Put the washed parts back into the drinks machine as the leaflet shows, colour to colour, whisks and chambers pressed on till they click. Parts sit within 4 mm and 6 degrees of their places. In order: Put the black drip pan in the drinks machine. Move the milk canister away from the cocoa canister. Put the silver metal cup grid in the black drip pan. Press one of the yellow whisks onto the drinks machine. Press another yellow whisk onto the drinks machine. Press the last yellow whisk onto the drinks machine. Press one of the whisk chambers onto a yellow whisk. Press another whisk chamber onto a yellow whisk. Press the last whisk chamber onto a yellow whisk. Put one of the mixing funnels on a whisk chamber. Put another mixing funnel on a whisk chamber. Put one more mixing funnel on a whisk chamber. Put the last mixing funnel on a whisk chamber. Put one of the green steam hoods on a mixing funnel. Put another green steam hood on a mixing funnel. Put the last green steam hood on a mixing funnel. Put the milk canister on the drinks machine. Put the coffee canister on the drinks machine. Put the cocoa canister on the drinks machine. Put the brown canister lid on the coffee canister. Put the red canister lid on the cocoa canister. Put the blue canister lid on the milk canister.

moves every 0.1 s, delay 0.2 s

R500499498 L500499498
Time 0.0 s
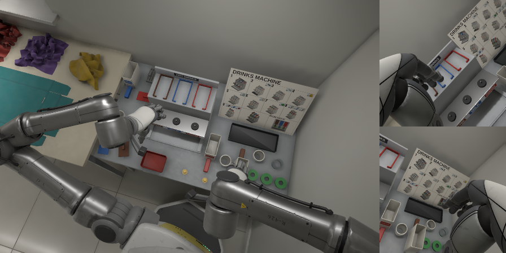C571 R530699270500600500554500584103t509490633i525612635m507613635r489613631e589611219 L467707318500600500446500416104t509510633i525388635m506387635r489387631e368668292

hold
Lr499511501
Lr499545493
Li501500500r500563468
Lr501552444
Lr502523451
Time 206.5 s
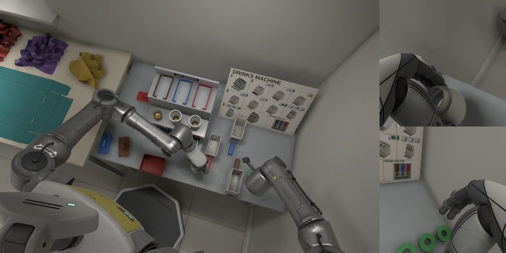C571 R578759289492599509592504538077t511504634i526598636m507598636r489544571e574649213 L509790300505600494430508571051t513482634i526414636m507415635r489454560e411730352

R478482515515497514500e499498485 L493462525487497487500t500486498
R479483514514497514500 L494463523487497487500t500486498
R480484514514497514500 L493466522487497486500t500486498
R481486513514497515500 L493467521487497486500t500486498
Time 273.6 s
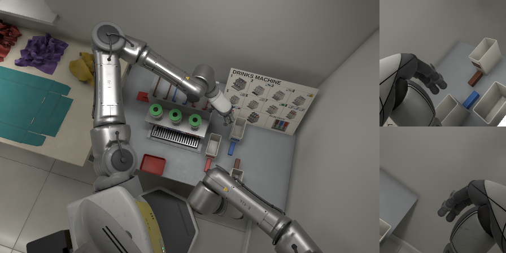C571 R538736253500600500597500475066t512509634i526592636m507592635r489543571e568645211 L537750345499600499416499555070t512492633i525406635m507406635r489457571e440666376

L537537498501488499500
L531539498501489498500
L525539498501491498500
L518534498501493499500
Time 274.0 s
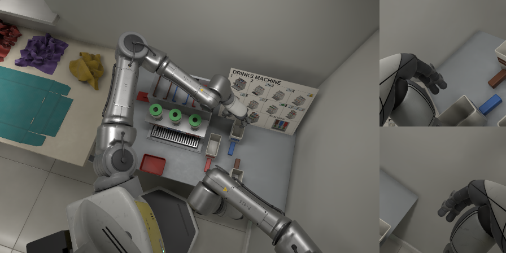C571 R538736253500600500597500475066t512509634i526592636m507592635r489543571e568645211 L554763345499600499409499540070t512492634i525406635m507406635r489457571e454681376

L513529499501495499500
L507523499
L503517499500498499500
L500508499
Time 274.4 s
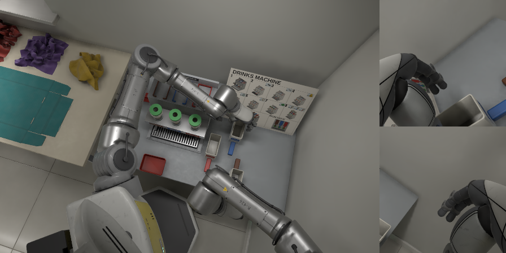C571 R538736253500600500597500475066t512509634i526592636m507592635r489543571e568645211 L562777345499600500405499532070t512492634i525406635m507406635r489457571e460693374

L499502499
hold
hold
hold
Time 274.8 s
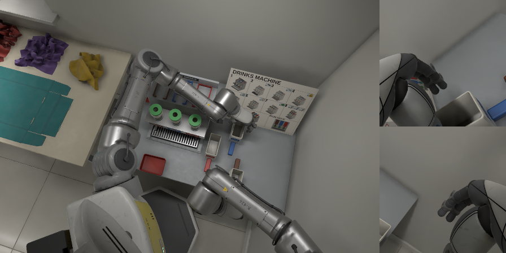C571 R538736253500600500597500475066t512509634i526592636m507592635r489543571e568645211 L562780345500600500405500531070t512492634i525406635m507406635r489457571e460695374

hold
L500499498
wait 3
L499507498
L500515497
L499524497
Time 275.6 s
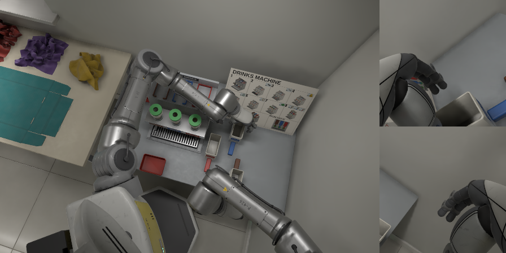C571 R538736253500600500597500475066t512509634i526592636m507592635r489543571e568645211 L562780345500600500405500531070t512492634i525406635m507406635r489457571e460695374

L499526498
L499523498
L499517498
L500509498
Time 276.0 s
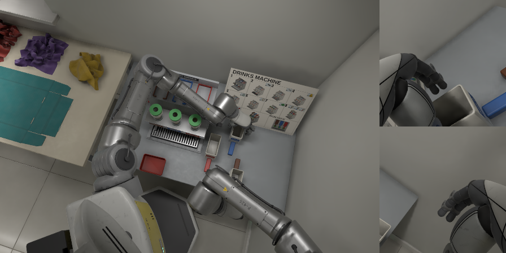C571 R538736253500600500597500475066t512509634i526592636m507592635r489543571e568645211 L562791344500600499405500531070t512492634i525406635m507406635r489457571e461703372

hold
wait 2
Lt501495500i500503500m500503500
Lt501494500i500505500m500505500
Lt501494500m500505500
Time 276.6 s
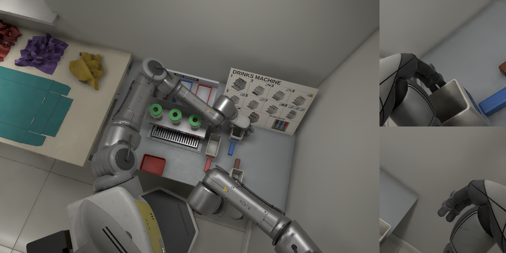C571 R538736253500600500597500475066t512509634i526592636m507592635r489543571e568645211 L563794344500600500405500531070t512492634i525406635m507406635r489457571e462705372

Lt501495500i500505500m500505500
Lt501496500i500505500m500505500
Lt501496501i500505500m500505500
Lt501496501i500505500m500505500
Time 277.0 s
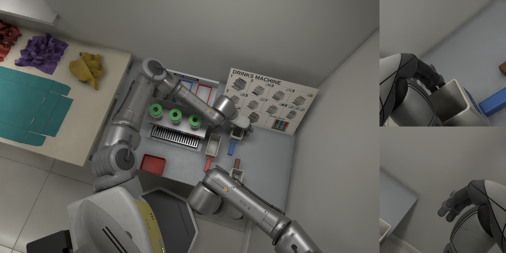C571 R538736253500600500597500475066t512509634i526592636m507592635r489543571e568645211 L563794344500600500405500531057t513485634i525412635m507412635r489457571e462705372

Lt500493500i500503500m500503500
Lt502475495i499511498m499511497r500499497
Lt504460488i498519496m499518494r500500497
L499494499t504456485i498522495m499521493r500500497
L498484499t505455485i498525495m499524493r500500497e503488503
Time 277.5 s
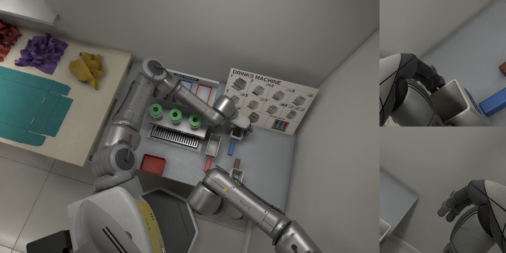C571 R538736253500600500597500475066t512509634i526592636m507592635r489543571e568645211 L563794344500600500405500531051t513483634i526415636m507415635r489456571e462705372

L496472500t504456485r500500497
L492461501t504456484r500500497
L488452503t505455484r500499497
L485447505t504455484r500499497
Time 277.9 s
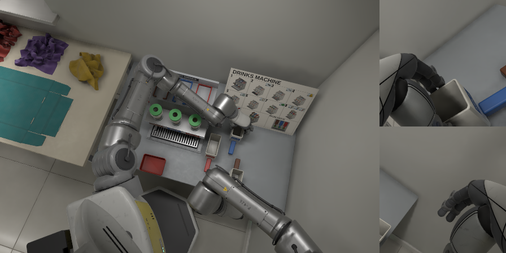C571 R538736253500600500597500475066t512509634i526592636m507592635r489543571e568645211 L562788344500600500405500531049t513482634i525416635m506416635r489456566e461700373

L483444506t504455484r500499497
L481443506t504455484
L479444506t504455484r500499498
L477445507t504455484
